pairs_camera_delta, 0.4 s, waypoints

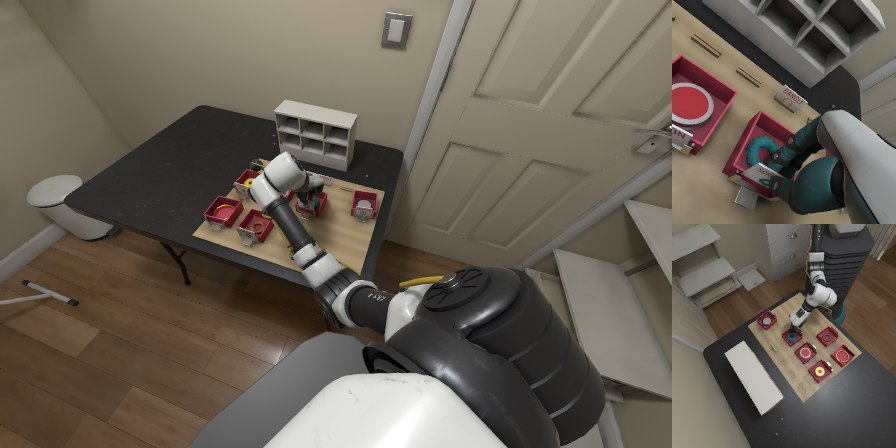R -95 -78 766, -3 63 78, 37 -72 59, 0, tips 15 40 124, 24 52 125, 6 53 125, -10 42 56, -22 42 51. Base. Head -40 49. Camera 1387, 5 -61 -79

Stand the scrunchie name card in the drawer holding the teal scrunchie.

position x=-2 y=+10 z=+10 rotation rx=+0.1 ry=+0.0 rz=+0.0 thumb thumb_x=+2 thumb_y=+9 thumb_z=-3 index index_x=-1 index_y=-4 index_z=-2 middle middle_x=-1 middle_y=-3 middle_z=-2 ring ring_x=+0 ring_y=+1 ring_z=+0 little little_x=+1 little_y=-1 little_z=+1 | base forward=+0 left=+0 turn_left=+0.0
